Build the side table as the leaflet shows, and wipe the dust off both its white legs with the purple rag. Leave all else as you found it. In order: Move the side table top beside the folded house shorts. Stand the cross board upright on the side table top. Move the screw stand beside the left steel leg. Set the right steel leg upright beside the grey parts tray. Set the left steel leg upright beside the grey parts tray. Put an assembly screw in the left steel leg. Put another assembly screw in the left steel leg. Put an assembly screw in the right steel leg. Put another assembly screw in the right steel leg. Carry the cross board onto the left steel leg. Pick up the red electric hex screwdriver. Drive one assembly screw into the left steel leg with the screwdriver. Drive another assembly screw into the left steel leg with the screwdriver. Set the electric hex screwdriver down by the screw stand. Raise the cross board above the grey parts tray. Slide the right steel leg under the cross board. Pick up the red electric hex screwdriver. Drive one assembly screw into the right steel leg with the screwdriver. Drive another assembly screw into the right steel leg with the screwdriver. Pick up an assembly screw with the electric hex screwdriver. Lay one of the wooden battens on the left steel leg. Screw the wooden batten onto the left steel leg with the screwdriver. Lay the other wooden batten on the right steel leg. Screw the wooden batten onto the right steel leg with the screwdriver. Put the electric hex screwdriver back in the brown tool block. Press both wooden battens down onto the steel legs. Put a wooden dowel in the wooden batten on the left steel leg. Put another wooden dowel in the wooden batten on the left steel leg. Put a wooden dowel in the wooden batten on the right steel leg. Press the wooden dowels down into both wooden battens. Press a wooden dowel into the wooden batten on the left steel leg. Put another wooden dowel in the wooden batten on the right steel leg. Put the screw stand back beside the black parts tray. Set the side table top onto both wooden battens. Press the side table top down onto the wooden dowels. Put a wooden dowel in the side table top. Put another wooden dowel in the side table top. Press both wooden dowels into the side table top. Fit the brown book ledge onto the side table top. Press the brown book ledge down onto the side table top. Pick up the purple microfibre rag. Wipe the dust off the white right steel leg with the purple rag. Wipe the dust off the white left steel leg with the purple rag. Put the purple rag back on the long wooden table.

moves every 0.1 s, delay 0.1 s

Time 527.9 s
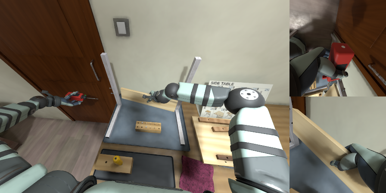C548 R507630358461592504512501599009t515530604i518553606m502550606r489547602e579561299 L384628367556504582495400508035t510490606i522445607m503439605r489439602e383564271 E506548

hold
hold
Rt502545466
hold
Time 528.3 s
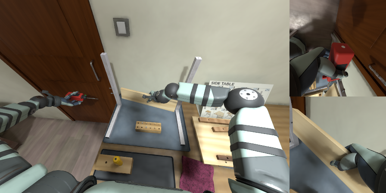C548 R508630358461592503512501599009t515530604i518553606m502550606r489547602e579561299 L384629367556504582495400508035t510490606i522445607m503439605r489439602e383564270 E506548

hold
R501498500 L502498499
R500498501501499500500 L503499501
R500498504502497500500 L505501505
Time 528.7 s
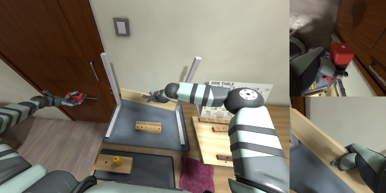C548 R507630358461592504511501599009t514530604i518552606m502550607r489548602e579561299 L384629368556504582495400508035t510490606i522445607m503439605r489439602e383565271 E506548

R499498508503496499500 L507504510
R499498511504495499500 L509506514
R497498512505494499500 L509507516
R497497513505494499500 L510507517
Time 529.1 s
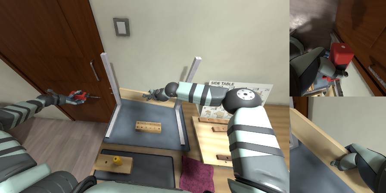C548 R507630363462592505505496600009t514530604i518552606m502550607r489548602e579562299 L387632373556504582495400508035t510490606i522445607m503439605r489439602e385567275 E506548

R497497513505494499500 L510507517499500500500
R498497512505495499500 L510506515
R499497510505495499500 L509505514500500501500
R499497507504496499500 L507503510
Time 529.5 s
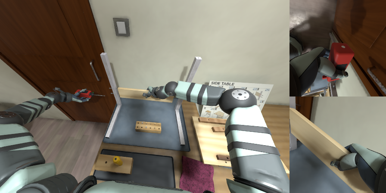C548 R505630369463593509496489599009t514530604i518552606m502550607r489548602e577563300 L391636381557505582495401509035t510490606i522445607m503439605r489439602e389572283 E506548

R500498504 L505501505
R500498501501499500500 L503499500500500500500
L502498498
hold
